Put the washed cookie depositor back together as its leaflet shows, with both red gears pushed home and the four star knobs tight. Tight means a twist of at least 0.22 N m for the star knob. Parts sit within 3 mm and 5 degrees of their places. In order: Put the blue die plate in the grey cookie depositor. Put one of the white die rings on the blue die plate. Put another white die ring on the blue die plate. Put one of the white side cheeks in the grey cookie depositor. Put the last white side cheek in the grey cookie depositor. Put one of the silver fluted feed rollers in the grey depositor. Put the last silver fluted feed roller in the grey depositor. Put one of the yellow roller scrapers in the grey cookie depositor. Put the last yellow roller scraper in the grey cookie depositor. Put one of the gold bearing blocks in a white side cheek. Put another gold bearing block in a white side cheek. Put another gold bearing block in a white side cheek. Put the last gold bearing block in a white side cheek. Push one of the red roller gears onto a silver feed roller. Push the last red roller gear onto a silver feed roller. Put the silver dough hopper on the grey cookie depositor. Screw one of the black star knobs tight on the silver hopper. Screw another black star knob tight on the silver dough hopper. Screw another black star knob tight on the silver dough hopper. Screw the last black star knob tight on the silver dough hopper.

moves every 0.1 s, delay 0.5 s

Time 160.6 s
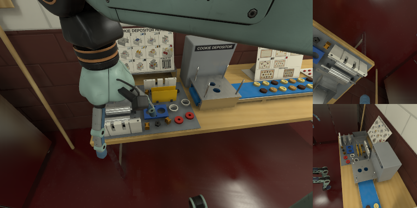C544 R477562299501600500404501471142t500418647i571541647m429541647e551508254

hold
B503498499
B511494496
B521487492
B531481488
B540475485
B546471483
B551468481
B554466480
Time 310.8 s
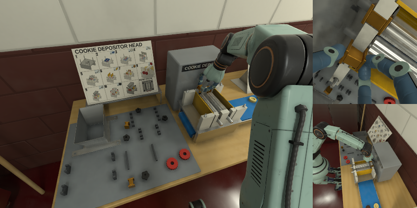C544 R562612390481597515531520407017t500463647i504503646m493503646e555528299

R500505500
hold
hold
R500501500
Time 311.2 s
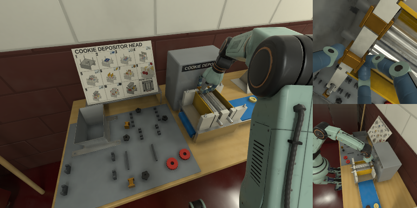C544 R562615390482597515531521407018t500462647i504503646m493503646e555528300

Rt500493500i503501500m499502501
hold
Rt500492500
Rt500493500i502502501
Rt500498500m499502500
Rt500501500i502501501m498503500
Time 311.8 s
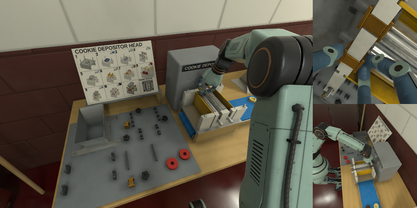C544 R562617390482597515531520407018t500462647i504503646m493503646e555528300

R500501500i503502501m499504500
Rm500501500
hold
Ri504502501m501498500
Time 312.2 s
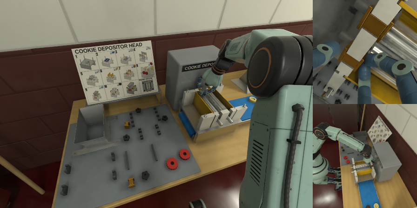C544 R562617390482597516531521407026t500453647i507504646m492504647e555528300

Rm501497500
Rm501496500
Ri501501501
R500499500i500501501m500499500
R500489499i500500501m500501500
R499480496500498500500t500499500i501500500m499502500
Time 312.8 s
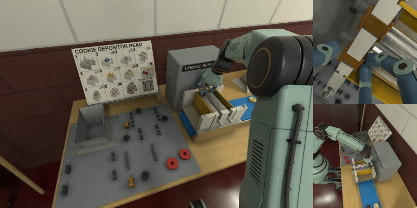C544 R562617390482597516531521407028t500454647i509505646m491506646e555528300

R494480490501490498500t500495500i506503499m494505500
R488485484502482496500t500484500i526515499m473516500
R479488477503475494500t500487500i528517500m469518500
R471490473504470493500t500494500m475515500
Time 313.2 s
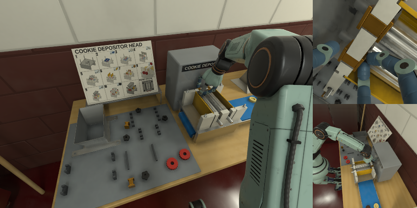C544 R562617390482597516531521407028t500454647i510506647m492503647e555528300

R466492473503468493500t500504500
R465496475502468494500t500508500
R463500479502468494500t500509500
R461503482502468494500t500509500
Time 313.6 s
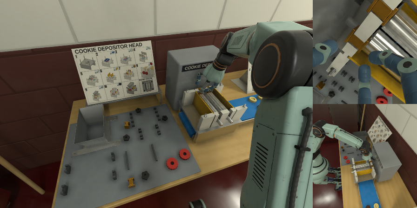C544 R559609386482597515544521413043t500448647i517509647m485508647e553524295

R460507485502468495500
R459510488502468495500
R457512491502468495500
R456514493501468496500
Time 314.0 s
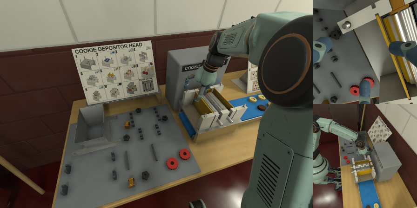C544 R546606375486598512580519444081t500445647i539523647m461522647e548518284

R455517496501467496500
R455518498501468496500
R454519499501468496500
R454521501501468496500
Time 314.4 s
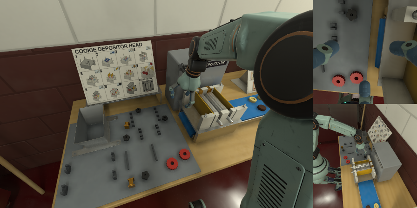C544 R528609368489599510599512489076t500453647i539523647m460523647e543516280

R452523503500467496500
R452524504500468497500
R451525504500467498500
R452525505500467498500
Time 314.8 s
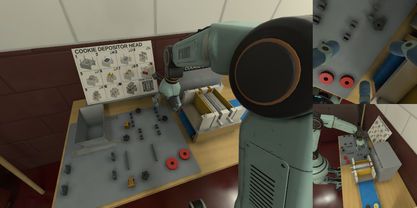C544 R509616366492599507592505538076t500454647i539523647m460523647e537519285

R453526505500467497500
R455525505500469498500
R459522505499471498500
R466519504499473498500
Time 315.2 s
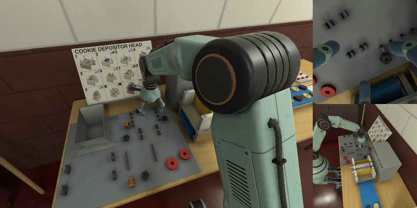C544 R489625367496600504564500577076t500454647i539523647m460523647e527527293

R476514503499477499500
R485511502500483500500
R492511501500490500500
R498512500500496500500
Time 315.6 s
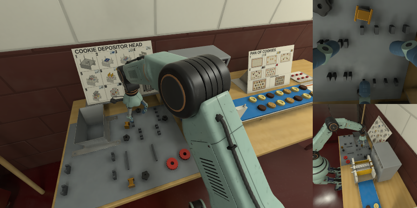C544 R468636369499600501519499598076t500454647i539523647m460523647e514540302

R500508500
R501503500
hold
hold
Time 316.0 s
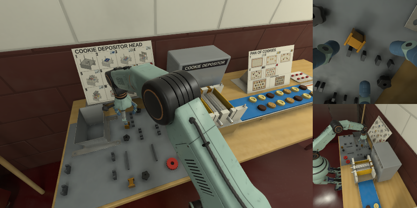C544 R457643370501600499485501599076t500454647i539523647m460523647e506550306

R501502499500504500500
R502504498500508500500
R503504498500509501500
R503505499500508501500
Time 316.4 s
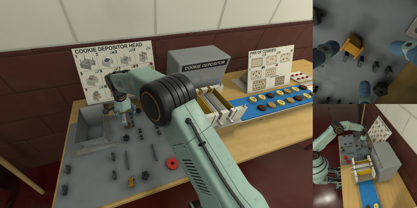C544 R456646370501600499481501598076t500454647i539523647m460523647e505552307

R502508499500505500500
R500511500
R500512500
R500510500
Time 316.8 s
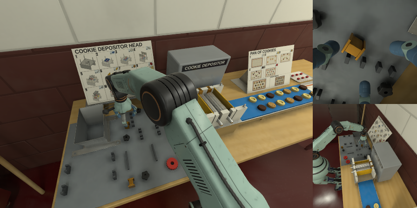C544 R457648369501600499488501599076t500454647i539523647m460523647e506551307

R500505500
hold
hold
Rt500505500i496497500m504498500
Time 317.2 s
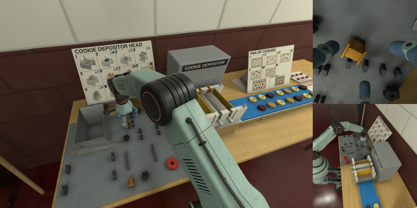C544 R457651369500600499494501600076t500454647i539523647m460523647e506552307

hold
Rt500505500i496497500m504498500
Rt500506500i495497500m504497500
Rt500506500i495497500m504497500
Rt500503500i495497500m504497500
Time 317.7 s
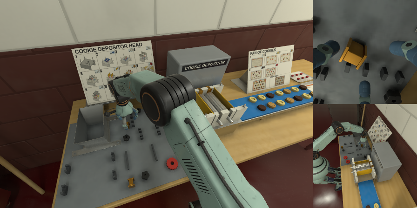C544 R457653369501600499494501600075t500454647i539523647m460523647e505553308

Rt500499500i495497500m505498500
Ri495497500m505498500
Ri495497500m505498500
Ri495497500m505497500
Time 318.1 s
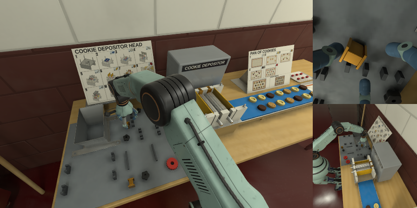C544 R457653369500600499494501600063t500460647i534519647m465520647e505553308

Ri495497500m504497500
Ri495497500m504497500
Ri495497500m505497500
Ri495497500
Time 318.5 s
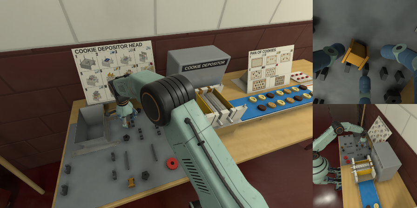C544 R457653369500600499494501600054t500461647i528516647m470517647e505553308

Ri495497500m505497500
Ri494497500m505497500
Ri494497500m505497500
Ri494497500m505497500
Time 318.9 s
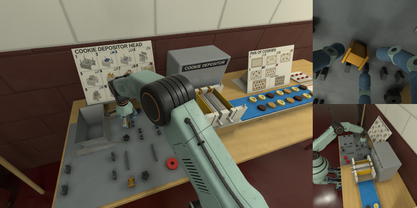C544 R457653369500600499494501600046t500461647i523513647m475514647e505553308

Ri494497500m505497500
Ri494497500m505497500
Ri494497499m505497499
Ri494496499m505497499
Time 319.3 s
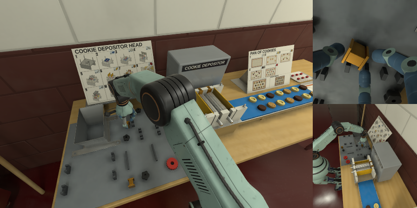C544 R457653369500600499494501600037t500461647i517509647m481511647e505553308

Ri499499499m505497500
hold
Rm504498500
Rm505497500
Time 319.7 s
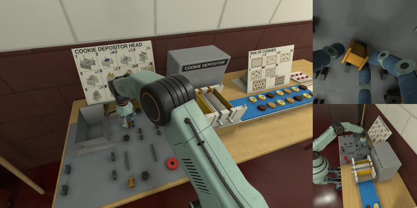C544 R457653369500600499494501600028t500461647i510506648m486508647e505553308

Rt500502499i499499499m502499499
Rt500506498i494496497m505497496
Rt500510498i490494495m509495494
Rt500511498i489493494m511493493
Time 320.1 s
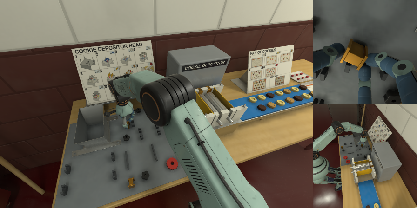C544 R457653369500600499494501600023t500461647i508505647m491505647e505553308

Rm510494494
hold
hold
R500486500
R501473500
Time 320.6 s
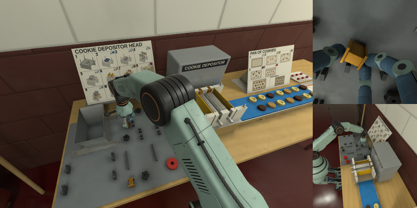C544 R457653369500600499494501600019t500462646i507504646m494504646e505553308

R505470499
R512475498
R526477498
R539477497500499500500
R549477496
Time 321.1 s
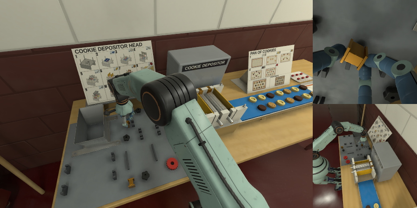C544 R458649369500600500494500600018t500463647i506504646m494504646e506552307

R554475496499498500500
R555474497
R556474496500498499500
R556474496500498499500
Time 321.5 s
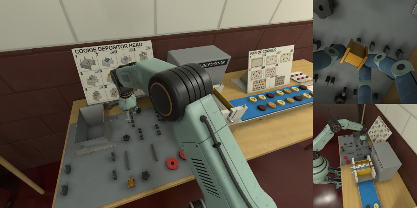C544 R466639369500600500494500600018t500463647i506504646m494504646e511544304

R556474496500497499500
R556474497499497499500
R557474497499497499500
R556475496500497499500
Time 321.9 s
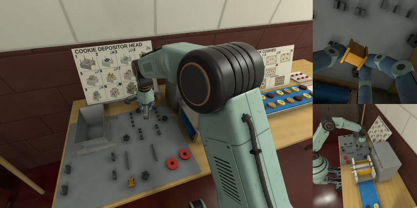C544 R489628367499600500492500600018t500463647i506504646m494504646e524531297

R556477496500496499500
R558478496500496498500
R559480497499496498500
R559482496499496499500
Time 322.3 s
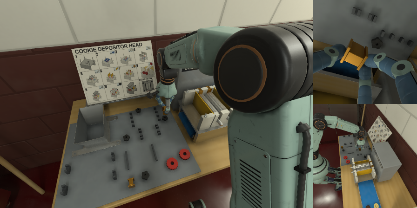C544 R513617365499600500487500599018t500463647i506504646m494504646e535522289

R560484496500496499500
R559488495500496499500
R559491495500497499500
R554494496500497499500
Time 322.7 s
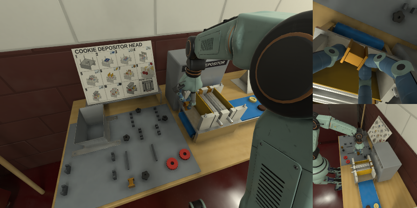C544 R538607363500600500482500598018t500463647i506504646m494504646e543517281

R546497496500497498500
R537500496499498498500
R528504497499498499500
R515509499
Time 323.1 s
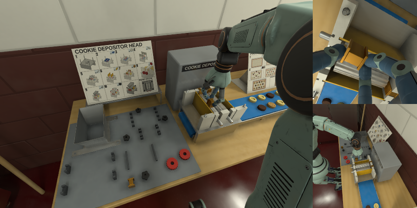C544 R563601361500600500476500597018t500463647i506504646m494504646e548515278

R505512500
R500508500
hold
hold
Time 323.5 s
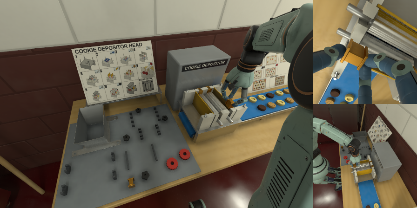C544 R582600359500600500472500596018t500463647i506504646m494504646e553516279

hold
R500501501
R500503502499500500500
R500504502
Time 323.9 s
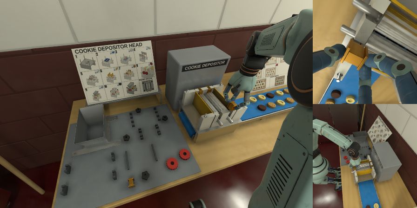C544 R584604359500600500472500596018t500463647i506504646m494504646e554516281

R500503501
R500503500
R500503499
R500503499
R500504500
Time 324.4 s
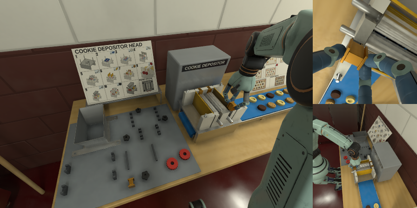C544 R584605359501600499472501596018t500463647i506504646m494504646e555517282

R500504500
R500504500
R500504500
R500504500
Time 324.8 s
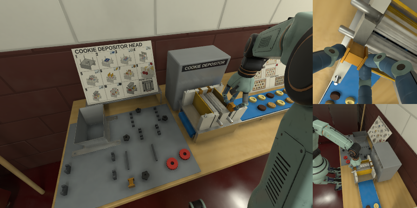C544 R584606360501600499472501596018t500463647i506504646m494504646e555517283

hold
hold
R500500500
hold
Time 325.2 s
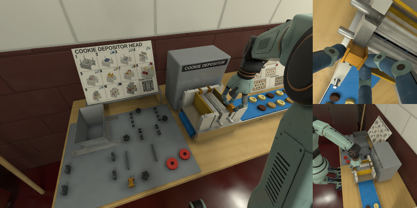C544 R584608360501600499472501596018t500463647i506504646m494504646e555517283

hold
R500504500
R500509500
R500511500
R500510500
R500508500
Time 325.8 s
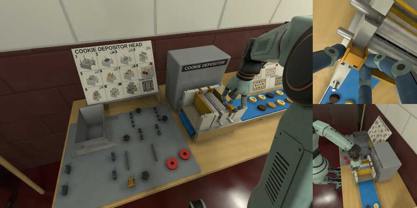C544 R584610360501600499472501596018t500463647i506504646m494504646e555518283

R500506500
R500503500
hold
hold
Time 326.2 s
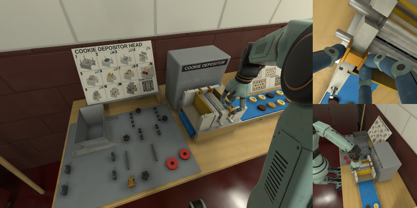C544 R584613360500600499472501596018t500463647i506504646m494504646e555518284

hold
R500500500t500493500i502501501m497501501
hold
Rt500492501
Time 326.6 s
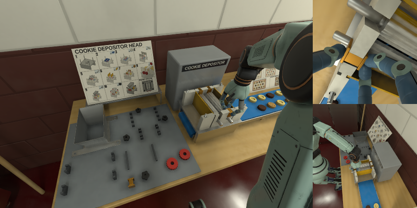C544 R584616360501600499472501596018t500463647i506504646m494504646e555519285

Rt500493500
Rt500497500i501500500
Rt500500499
Rt500502500
Rt500502500
hold
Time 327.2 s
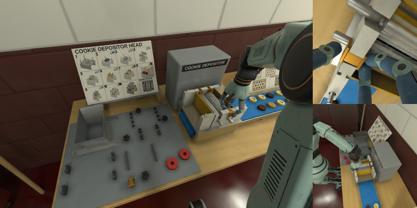C544 R584616360501600499472501596026t500455647i508505647m491505647e556519285

hold
R499489501500499501500t500512500i513508501m487508501
R498479501500497501500t500500499i531518500m470518500
R492479495500489500500t500497500i530517500m471517500
R483484487500480499500i521512499m479512499
R471486478500473500500
R462486472500469500500
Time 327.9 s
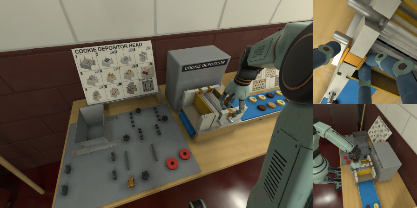C544 R584615360500600499471501596027t500456647i509505647m491505647e556519285

R458488468499467500500t500499500
R456492467499467500500
R455497467499467500500
R455501468499467501500
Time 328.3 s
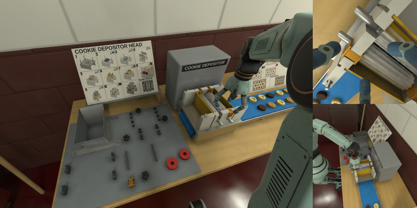C544 R579607356501600499452501588072t500455647i538522647m462522647e553516280

R454505468499466501500
R454508469499466501500
R455511469499467501500
R455514470499467501500
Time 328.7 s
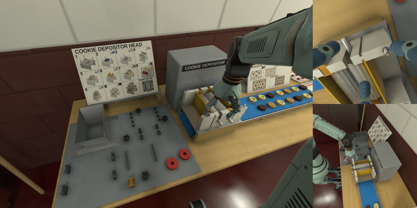C544 R560603342501600500416501554076t500454647i540523647m460523647e547510264

R454517470500467501500
R454519471500467501500
R455522471499467501500
R455524471499467501500
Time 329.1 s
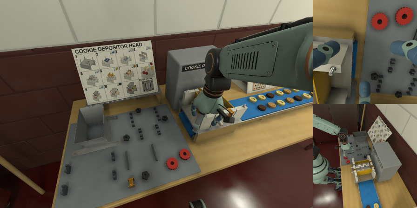C544 R541605329502600499400502507076t500454647i540523647m460523647e546508251

R455525472499467501500
R454527471499466501500
R454529471499467501500
R455529471499467501500
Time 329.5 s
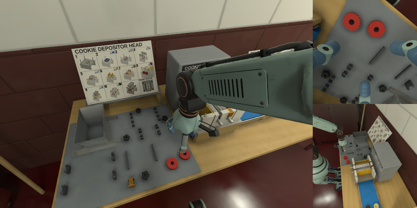C544 R521613316502600500410502457076t500454647i540523647m460523647e550507246

R456530471499467501500
R457530472499467501500
R461527476499470501500
R467523479499473501500
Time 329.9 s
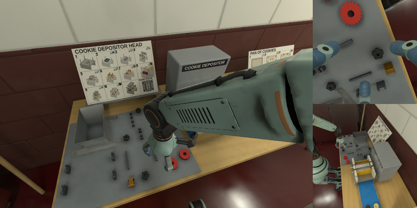C544 R502624303502600500441502419076t500454647i540523647m460523647e550508252

R476518485499477502500
R485514490500482501500
R493513495500490501500
R497513499499496501500
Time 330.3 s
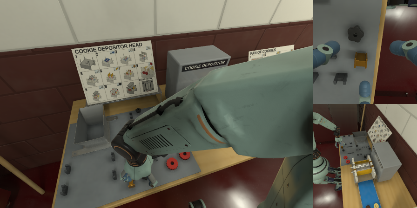C544 R484636291503600500487501401076t500454647i540523647m460523647e538511262

R500508500
R500503500
hold
hold
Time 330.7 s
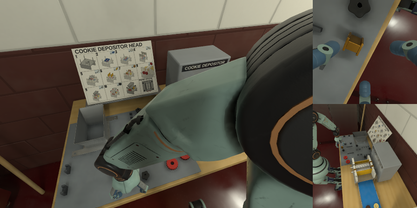C544 R475644285502600501519500402076t500454647i540523647m460523647e527514267

R500503502500498500500
R499507504500496500500
R499511503500496500500
R500513501
R501511500
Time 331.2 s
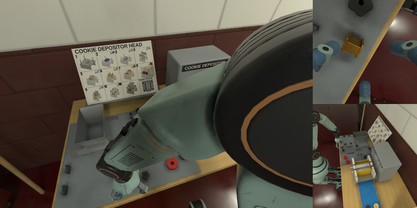C544 R475647285501600500520499402076t500454647i540523647m460523647e524515268

R500509500
R500505500
hold
hold
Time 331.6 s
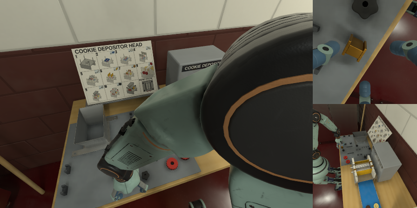C544 R475649286501600500524499403076t500454647i540523647m460523647e522516269

Rt500505500i496497500m504497500
hold
Rt500505500i496498500m505497500
Rt500506500i495498500m505498500
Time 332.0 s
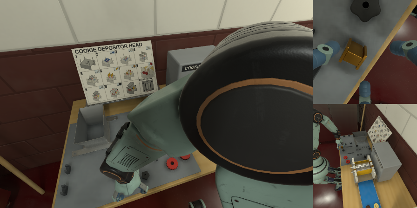C544 R475653286502600500525499403076t500454647i540523647m460523647e519518271

Rt500506500i495498500m505498500
Rt500501500i496497500m505497500
Ri496497500m505497500
Ri496497500m505497500
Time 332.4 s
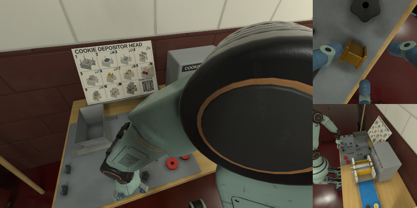C544 R475653286501600500525499403068t500458647i537521647m463521647e519518271

Ri495498500m505497500
Ri495498500m505497500
Ri495498500m505497500
Ri496497500m505497500
